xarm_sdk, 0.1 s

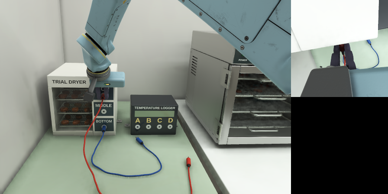R 689 302 163, 46 -1 -89, -1 -100 0, 11. Camera -14 233 396, 94 -10 -32, -10 -99 4
arm.set_servo_cartesian([688.6, 302.3, 163.0, 179.8, -27.3, -0.2])
arm.set_gripper_position(134)

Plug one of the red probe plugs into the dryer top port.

arm.set_servo_cartesian([688.5, 302.4, 163.0, 179.8, -27.3, -0.2])
arm.set_gripper_position(290)
